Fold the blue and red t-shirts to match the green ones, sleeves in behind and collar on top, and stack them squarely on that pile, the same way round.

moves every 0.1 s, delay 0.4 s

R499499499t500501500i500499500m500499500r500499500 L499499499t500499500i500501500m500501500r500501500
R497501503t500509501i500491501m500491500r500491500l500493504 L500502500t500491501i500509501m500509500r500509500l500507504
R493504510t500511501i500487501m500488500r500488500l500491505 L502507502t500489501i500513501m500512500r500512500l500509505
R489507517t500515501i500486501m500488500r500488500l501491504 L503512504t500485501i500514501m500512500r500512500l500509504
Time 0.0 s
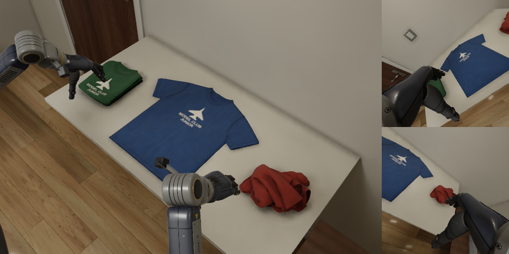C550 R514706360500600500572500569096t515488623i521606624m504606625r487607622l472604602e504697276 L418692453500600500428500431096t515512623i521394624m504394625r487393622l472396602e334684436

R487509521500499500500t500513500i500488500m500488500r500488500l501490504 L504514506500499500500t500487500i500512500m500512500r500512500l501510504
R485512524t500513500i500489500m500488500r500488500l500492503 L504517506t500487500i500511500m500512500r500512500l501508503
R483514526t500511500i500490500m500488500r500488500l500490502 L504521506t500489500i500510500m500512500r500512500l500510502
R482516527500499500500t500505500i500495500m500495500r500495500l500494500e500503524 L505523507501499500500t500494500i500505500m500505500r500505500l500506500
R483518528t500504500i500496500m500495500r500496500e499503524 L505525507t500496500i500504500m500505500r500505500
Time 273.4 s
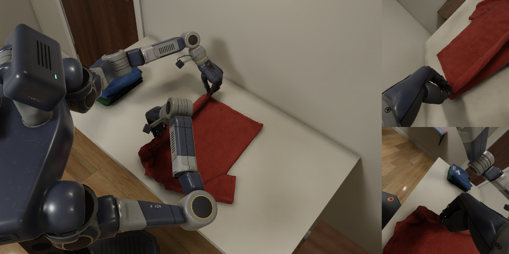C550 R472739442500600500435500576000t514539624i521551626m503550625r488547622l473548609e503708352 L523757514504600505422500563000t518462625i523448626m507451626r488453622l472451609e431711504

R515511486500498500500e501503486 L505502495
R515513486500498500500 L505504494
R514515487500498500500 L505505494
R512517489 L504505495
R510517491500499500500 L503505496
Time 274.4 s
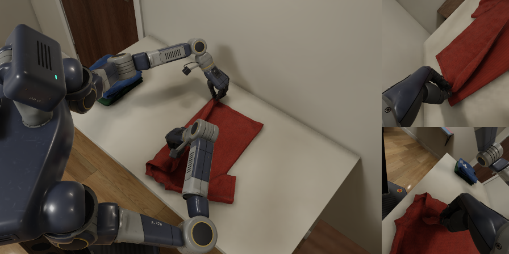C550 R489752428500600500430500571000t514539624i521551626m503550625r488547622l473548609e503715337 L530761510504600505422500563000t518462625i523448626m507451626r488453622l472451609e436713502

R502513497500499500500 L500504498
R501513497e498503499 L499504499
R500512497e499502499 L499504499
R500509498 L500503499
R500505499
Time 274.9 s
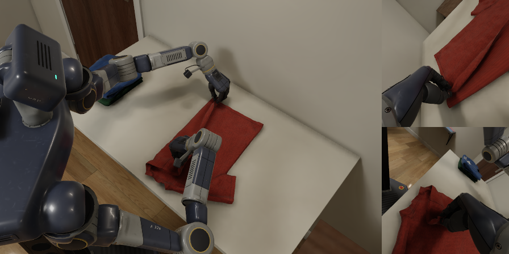C550 R491760426500600500429500571000t514539624i521551626m503550625r488547622l473548609e501719335 L531764509504600505422500563000t518462625i523448626m507451626r488453622l472451609e437714501

hold
hold
hold
R500499498t505531484i498481491m502493495r500502500l499503500 L500500498t502466483i497517492m498510494r500498500l500498500
R501500498t502513494i499499499m501504499r500507500l498508501 L501500497t499485493i498502497m498497498r500493500l498490501
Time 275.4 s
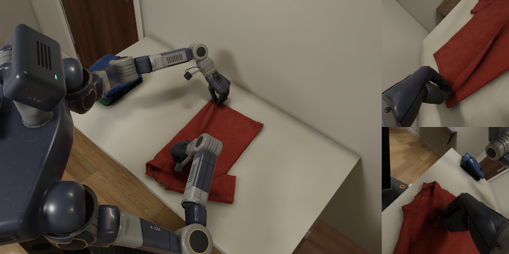C550 R492766426500600500429500570000t514539624i521551626m503550625r488547622l473548609e500721335 L531766509504600505422500563000t518462625i523448626m507451626r488453622l472451609e438715500

R501500498t501490500i500513501m500518501r499524502l498521501 L501500497t499509499i500486500m498479502r499476502l499477501
R501500498t501481501i500516499m501521501r499526501l500521500 L501500497t500518499i502482499m501477500r499474501l501477500
R501499497t501478501i500520499m501518500r500517499l501514499 L501500497t499523500i501481499m501480499r500483499l502485499
Rt500487500i500513499m501508499l501507499 L501500497t499514500i500490499m501491498r501494498l502493499
R500500498t500496500i500506500l501505499 L501500497t500504500i500497500m500497499
R501500498 L501500497i500501501
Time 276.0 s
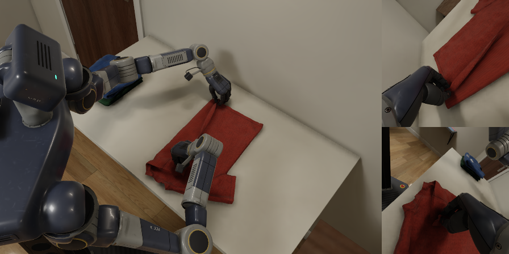C550 R492766425500600500429500570007t515537623i521558626m503561626r487562623l471562611e500721334 L531767508504600505422500563007t516462623i521440625m503440627r487439623l470436611e438715500

R501500498t500501500 L501500497m500501501
R501500498 L501500497t500495500i500499500r500503500l500504500
R501500498 L501500497t500491499i500502499m500501500
R501499498 L501500498m500501499r500503500
R500499498 L501500498t500496499i500502500r500502500l500502500
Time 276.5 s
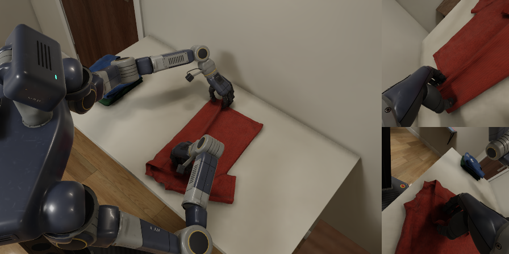C550 R493766425500600500429500570038t515520625i521573625m504573625r487573622l472575609e499721334 L532767507504600505422500563038t515479624i521427625m504427625r488427622l473425610e439715500

R500500498 L501499497m500501500r500502500
R500500498 Lt500502501i500499501e503496501
L500499498l500501500
Lt500502501r500501500
Li500501500r500502500l500502500
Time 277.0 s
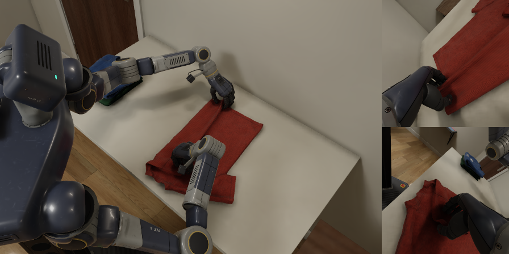C550 R494766424500600500429500570037t515521624i521573626m504573625r487573622l473575609e499721334 L533768507504600505422500563028t515471623i521429625m504428625r488431622l473429610e440716499

Lm500501500
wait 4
R500499498 L502498496
R502499497 L505498494
R503499496 L507498493
R503499495 L508499492
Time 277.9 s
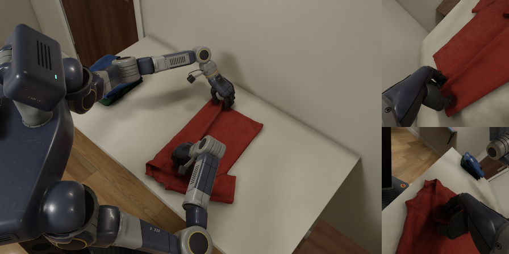C550 R494766424500600500429500570037t515521624i521573626m504573625r487573622l473575609e499721333 L534768506504600505422500563029t515473624i521429626m504430625r488434622l473432610e440715500

R503498495 L508499492t500505500i500499500m500498500r500493500l500493500
R503498496 L508498492
R504499496 L508498492
R503499496 L508499491
R503499496 L507499492
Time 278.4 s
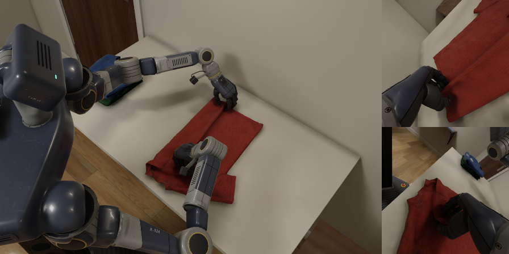C550 R496766423500600500429500570037t515521624i521573626m504573625r487573622l473575609e499721332 L537768504504600505422500563029t515474624i521429626m504430625r488434622l473432610e443714499

R502499497 L505499494
R501499498
L500499499
hold
hold
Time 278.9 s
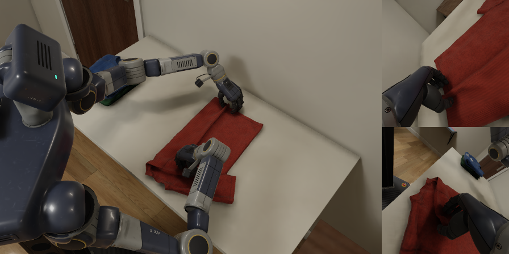C550 R498765421500600500429500570037t515521624i521573626m504573625r487573622l473575609e500721331 L542768500504600505422500563036t515478624i521428626m504428625r488427622l472425610e447714497

R499493498 L499492498
R499486498 L499486498
R500481498 L499482499
R501479498e506489500 L500480498
R503479496e506488499 L502480497
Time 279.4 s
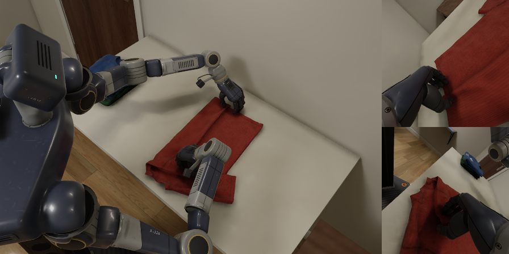C550 R498765421500600500429500570037t515521624i521573626m504573625r487573622l473575609e500721331 L543768499504600505422500563036t515478624i521428626m504428625r488427622l472425610e448714496

R505481494 L504481495
R509482491 L507482492
R511484489 L509484491e511488498
R512487489 L509488491
R510490490 L507491492
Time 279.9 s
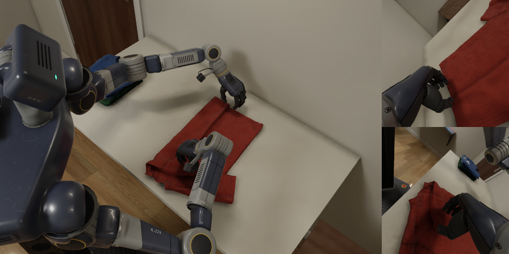C550 R499756420500600500429500570037t515521624i521573626m504573625r487573622l473575609e502716331 L543759499504600505422500563036t515478624i521428626m504428625r488427622l472425610e448710498

R506495494 L503495495
hold
hold
hold
R507499493500501500500t500498500i500501500m500501500r500502500l500501500 L507499492501500499500t500497500i500502500r500501500l500502500
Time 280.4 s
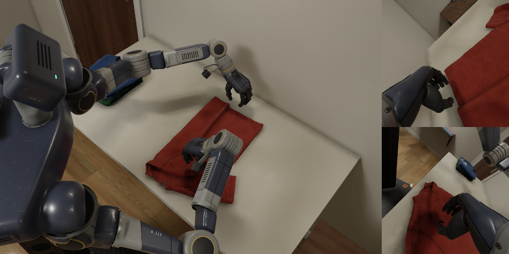C550 R505748415500600500429500570037t515521624i521573626m504573625r487573622l473575609e503712328 L548752495504600505422500563036t515478624i521428626m504428625r488427622l472425610e452705497

R515500487500502500500 L514499485t500493499i500504499m500501500
R522501483501503500500t500499500 L520499479502500499500t500498500i500502500
R525502480500504500500 L522501477503499498500t500502500i500499500
R527503478500505500500e501496490 L524502475503499498500
R528503478500505500500e500496489 L524503475503499498500i500499500
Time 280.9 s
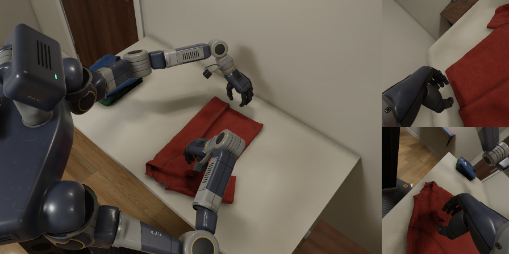C550 R507748414500600500429500571038t515521624i521573626m504573625r487573622l473575609e503712327 L549751494505600506422500563035t515478624i521428626m504428625r488427622l472425610e453705496

R526505480500505500500e500497492 L522503477503499498500
R522507483500505500500 L519504479503499497500
R518508486500505500500 L516506483503499497500
R514509488500505499500 L512507486503499498500
R509510492500505499500 L508507490502499498500
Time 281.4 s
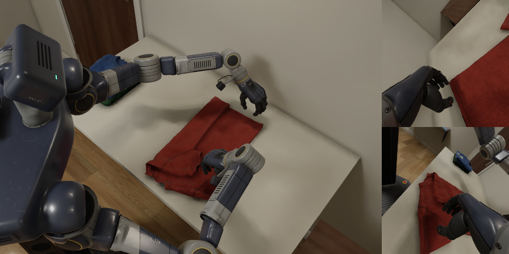C550 R521749403500600500435500576039t515520624i521574626m504574625r487575622l472576609e503711321 L562752481507599510421499562034t515477624i521429625m504429625r488428622l472427610e463704489

R505511495500505500500 L504508494502499497500
R502515498 L500513497502499498500
R499520499 L499516499e502503496
R499523500 L499518499
R499524500 L499520500
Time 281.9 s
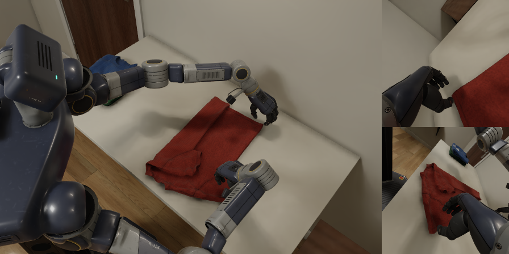C550 R531754396500600500443500582039t515520624i521574626m504574625r487575622l472576609e502713317 L571756473511598515420500560034t515478624i521429625m504429625r488428622l472427610e469704482

R499521500 L498519499
R499517499e498504502 L498513499
R499509499 L498507499
hold
hold
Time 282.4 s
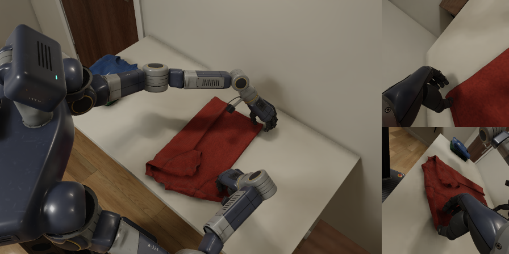C550 R532765396500600500445500583039t515520624i521574626m504574625r487575622l472576609e499718318 L572766472512598517420500560034t515478624i521429625m504429625r488428622l472427610e469708480

Rm500501501
Rt500504500i500496500m500497501r500495500l500495500 Lt500497500i500503500m500504500r500504500l500503500
R499503500t500505500i500495500m500496500l500494500 L498502501t500496500i500504500r500505500l500504500
R498503501m500495500r500495500 L497502501m500504500r500505500l500504500
Rt500504500i500495500m500495500r500495500l500495500 L496502502t500497500i500505500m500504500r500505500l500505500
R498503500t500504500i500495500m500496500r500495500l500495500 L495502503t500497500i500505500m500504500r500505500l500505500
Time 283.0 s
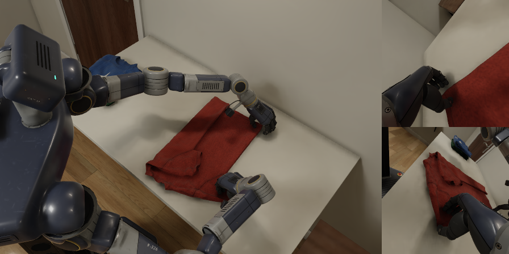C550 R532769396500600501445499583039t515520624i521574625m504574625r487575622l472576609e499719318 L572769472513598517420501559034t515478624i521429625m504429625r488428622l472427610e469710479

R498503501t500504500i500495500m500496500r500495500l500495500 Li500505500m500504500r500505500l500506499
R498503501t500504500i500495500m500496500r500495500l500495500 L496502502t500497500i500506499m500504500r500505500l500506499
R498503501t500505500i500495500m500496500r500495500l500495500 L496502503t500497500i500507499m500504500r500505500l500506500
R498503501t500505500i500494500m500496500r500495500l500495500 L496502503t500497500m500504500r500505500l500505500
R498503501t500505500i500494500m500496500r500494500l500495500 L496502502t500497500i500504500m500505500r500505500l500505500
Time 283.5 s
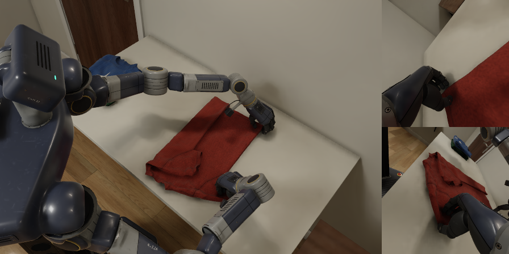C550 R531769396500600501445499583028t515525624i521568625m504568625r487567622l472568609e499719319 L571769473513598516420501559025t515473624i521432626m504435625r488436622l472433610e469710480

R498503500t500505500i500494500m500496501r500494500l500495500 L496501502t500497500i501504500m500505500r500505500l500505500
R498503500t500505500i500494500m500496501r500494500l500495500 L495502502t500497500i501504500m500505500r500505500l500505500
R498503500t500505500i500493500m500495500r500494500l500495500 L496502502t500496500i500505500m500505500r500505500l501505500
R498503500t500505500i500493500m500495500r500494500l500495500 L496502502i500505500m500505500r500505500l501505500
R498503500t500506500i500493499m500495500r500494500l501495500 L496502502t500496501i500506500m500505500r500505500l500505500
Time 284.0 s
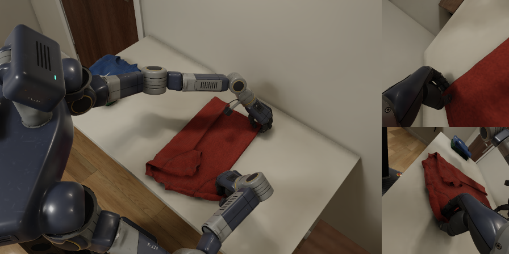C550 R530769397500600501445499583016t515531624i521561626m504562625r487559622l472560609e499719319 L570769473513598516420501560014t515469624i520438625m504441625r488443622l472442609e468710481

R498503501t500506500i500492498m500495500l501495500 L496502502t500496501i500506500m500505500l500503500
R498503501t500507500m500494500 L495502502t500495500i500507499m500505500
R498503500t500505499m500494499 L495503503t500493500i500508499
R498504501t501503499i500497499m500494500 L496502502t500493499i500507498
Rt501513496i499493498m500497499 Lt500491499
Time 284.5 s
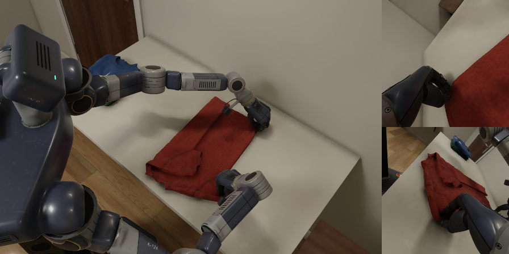C550 R530769398500600501445499583003t515537625i521553626m504555626r487550622l472552609e499719319 L569769474513598517420501560003t515464624i521443626m504449625r488451622l472450609e467711482

Rt503527490i498487495m500495497 Lt500489496i499507498m500504498
R499504499t505539482i498481491m501492495 L498502501t502476490i498514495m501508496
Rt506541479i498478489m501491494 Lt504464482i497521491m501511494
Lt504462479i497522489m502511493
L498502500t504462480
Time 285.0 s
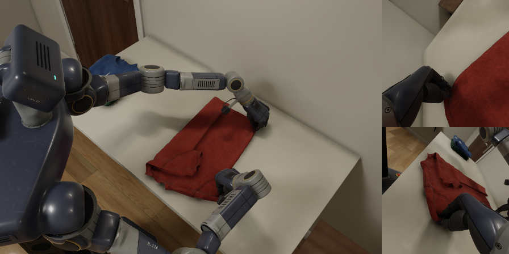C550 R529769399500600501445500583000t514536626i521550626m504549626r487547622l473549609e499719320 L568769475513598517420501559000t515461626i522447626m504451627r488453622l472451609e466711483

hold
Lm502508495
hold
R498499499 L498501500
R498495499 L497500500
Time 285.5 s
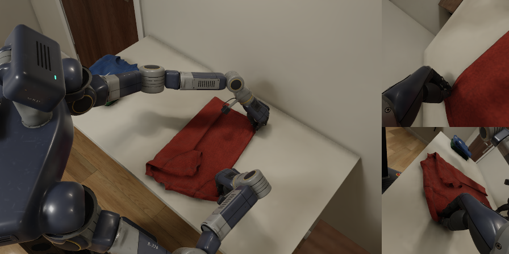C550 R529769399500600501445500583000t514539625i522551626m504551625r487547622l473549609e499719320 L568769475513598517420500559000t516459625i522447626m503455625r488453622l472451609e466711483

R498490500 L497498500
R497486501 L497497500
R496485502 L497495500
R495484502 L497493500t501470485i496519491m497508495
R495483503500499500500 L498493501499500500500t500478491i497515494m497506497
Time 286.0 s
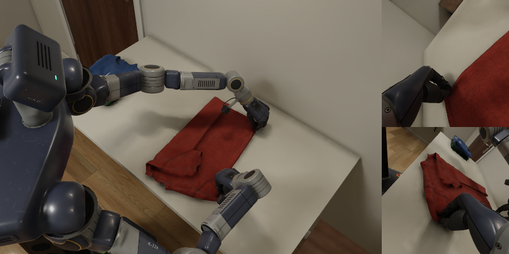C550 R529769399500600500445500583000t514539625i522551626m504551625r487547622l473549609e499719320 L568769475513598517420500559000t517459625i523447626m507453625r488453622l472451609e465711483

R494483503e505490501 L498493501t499482493i497513496m499505498
R492482504500499500500 L497493501t500482493
R491482505500499500500 L496493501500501501500
R489482507500498500500 L495493502
R487482509500498500500 L495493502
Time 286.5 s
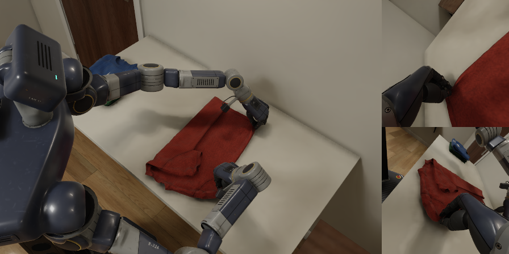C550 R528760400500600500444500583000t514539625i522551626m504551625r487547622l473549609e500717319 L568767476512598516420500560000t517458625i524447626m503454624r488453622l472451609e465710484

R486483510500498500500 L494494503499500500500
R485485510 L494495503499500501500
R484486510500498500500 L494495503499500501500
R484488511500498500500 L494495503
R484489512501498500500 L494496504499501501500
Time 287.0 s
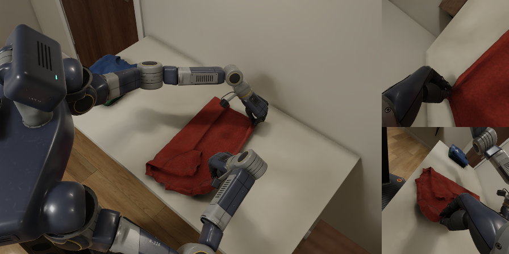C550 R523751404500600500442500581000t514539625i522551626m504551625r487547622l473549609e502713320 L566763477512598516420500560000t517459625i523447627m505454625r488453622l472451609e464709486

R483490512501498500500e503495508 L494496504
R482493512500497500500e503494509 L494496504
R481495512 L493497504499501500500
R481498513500498500500 L493499504498501501500
R481500513500497500500 L493499504
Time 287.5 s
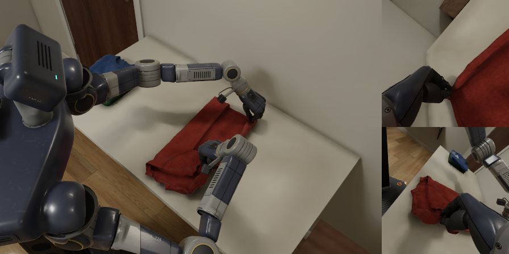C550 R514743411500600500439500579000t514539625i522551626m504551625r487547622l473549609e504711324 L563761479510599514421500561000t517459625i523447627m505454625r488453622l472451609e462708488

R481502513500497500500 L493500504499500501500
R481502513501498500500 L493500504
R482503512501498500500 L494500504499500501500
R483505511500498500500 L494500504
R483508511500498500500e500501511 L494501503500501501500
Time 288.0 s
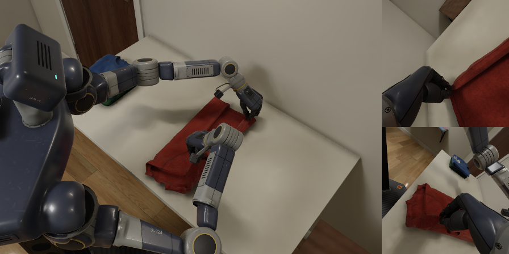C550 R504741418500600500435500576000t514539625i522551626m504551625r487547622l473549609e505709329 L560760482509599511421500562000t517459625i523447627m505454625r488453622l472451609e460709490

R483512511500497500500 L494503503499501501500
R485514510 L494504503
R487516508501498500500 L495504502e499499501
R490516505 L496503501
R493515504500499500500 L497503501500500500500
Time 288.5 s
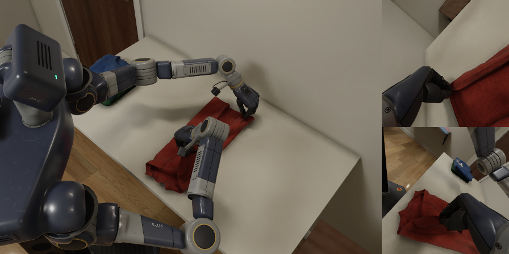C550 R495744426500600500432500573000t514539625i522551626m504551625r487547622l473549609e504711335 L557761485507599510422500562000t517459625i523447627m505454625r488453622l472451609e458709491

R495514503 L497504500
R495514502 L498504500
R495514501 L498504500
R497513501 L498503499500501500500
R498511500 L499503499
